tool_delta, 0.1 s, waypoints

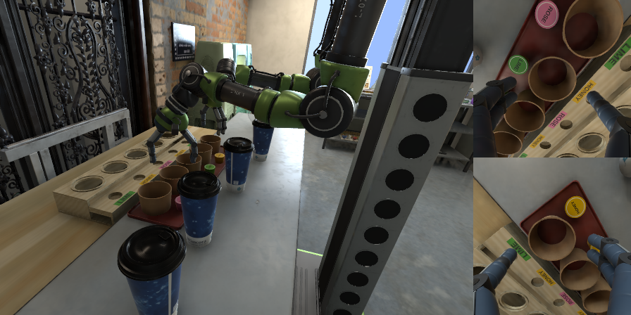R -79 326 954, 0 100 0, 69 0 -72, 98, tips 0 -59 146, 12 57 147, -12 56 147. L -165 326 653, 0 100 0, -97 0 -24, 97, tips 0 58 146, 12 -56 147, -12 -56 147. Base. Camera 438, 3 43 90, 100 -7 0

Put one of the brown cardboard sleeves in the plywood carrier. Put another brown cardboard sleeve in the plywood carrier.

R496498544500500500499t500500500i500499500m500499500 L500502543500500500499t500499501i500500500m500500500 B501500500
